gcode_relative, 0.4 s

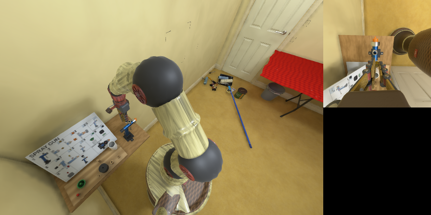R 478 -40 259, 1 9 -100, -100 0 -1, 10. Base. Camera 21 133 959, 37 -47 -80, -78 -62 0

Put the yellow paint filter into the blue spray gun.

G91 G1 X5.3 Y-23.8 Z-7.3 A0.2 B-0.2 C1.5 S6.0
